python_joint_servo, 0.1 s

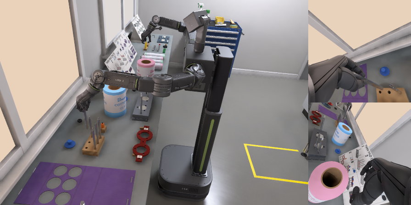R joints 2 101 11 96 125 -72 -38, 444 -419 1136, 0 0 -100, 70 71 0, 20, tips 14 16 91, 14 61 91, 5 36 62, -9 33 56, -18 33 50. L joints 114 59 -116 72 76 -62 48, 623 476 1065, 0 0 -100, -86 -51 0, 4, tips 13 -31 104, 20 -48 105, 5 -48 105, -8 -36 47, -19 -35 42. Torso joints 723. Base. Camera 191 1368 1735, 7 -83 -55, -99 -12 5
right.servo_j([0.040, 1.767, 0.189, 1.683, 2.180, -1.250, -0.668])
right.gripper.move(0.020)
right.move_thumb(0.014, 0.016, 0.091)
right.move_index(0.014, 0.061, 0.091)
right.move_middle(0.005, 0.036, 0.062)
right.move_ring(-0.009, 0.033, 0.056)
right.move_little(-0.018, 0.033, 0.050)
left.servo_j([1.983, 1.038, -2.018, 1.264, 1.333, -1.079, 0.834])
left.gripper.move(0.004)
left.move_thumb(0.013, -0.031, 0.104)
left.move_index(0.020, -0.048, 0.105)
left.move_middle(0.005, -0.048, 0.105)
left.move_ring(-0.008, -0.036, 0.047)
left.move_little(-0.019, -0.035, 0.042)
torso.move(0.723)
base.move(0.000, 0.000, 0.000)

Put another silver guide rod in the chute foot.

right.servo_j([0.042, 1.766, 0.188, 1.683, 2.179, -1.250, -0.667])
right.move_thumb(0.013, 0.016, 0.090)
right.move_index(0.013, 0.061, 0.091)
right.move_ring(-0.009, 0.034, 0.055)
left.servo_j([2.105, 1.011, -1.987, 1.263, 1.391, -1.210, 0.762])
left.gripper.move(0.000)
left.move_thumb(0.014, -0.042, 0.101)
left.move_index(0.019, -0.044, 0.104)
left.move_middle(0.005, -0.042, 0.103)
left.move_ring(-0.008, -0.035, 0.047)
left.move_little(-0.018, -0.035, 0.042)
